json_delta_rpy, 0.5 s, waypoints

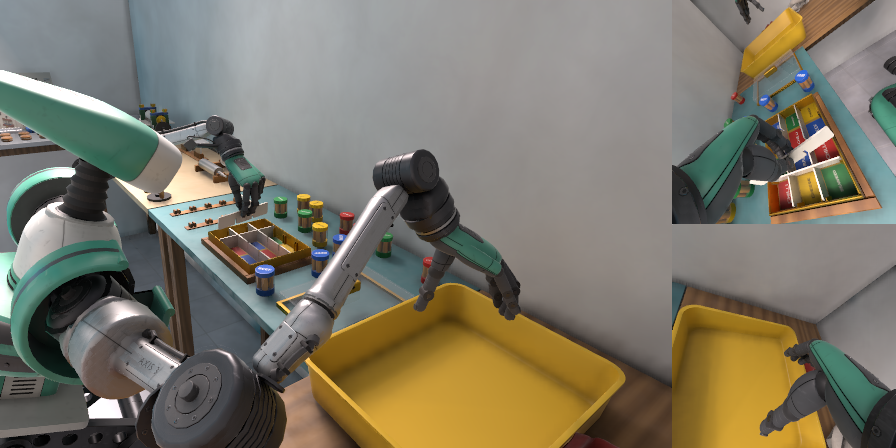R 550 -471 189, 0 0 -100, 87 -50 0, 96, tips 15 -12 123, 21 106 124, 4 106 125, -13 107 122, -28 104 102. L 508 203 103, 1 2 -100, -25 97 1, 0, tips 15 -40 125, 24 -54 125, 7 -54 126, -10 -42 56, -22 -42 51. Base. Camera 81 -819 541, 53 75 -39, 83 -56 4

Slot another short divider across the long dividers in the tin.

{"right": {"position": {"x": 0.1, "y": 0.0, "z": -0.1}}, "left": {"position": {"x": 16.0, "y": -47.6, "z": -23.6}, "rotation": {"roll": -0.3, "pitch": 0.1, "yaw": -10.3}, "thumb": {"thumb_x": 0.8, "thumb_y": -12.1, "thumb_z": -4.1}, "index": {"index_x": -1.3, "index_y": 4.9, "index_z": -2.0}, "middle": {"middle_x": -1.0, "middle_y": 6.1, "middle_z": -3.1}, "ring": {"ring_x": -0.1, "ring_y": -0.1, "ring_z": -0.3}, "little": {"little_x": 0.6, "little_y": 0.8, "little_z": 0.8}}}
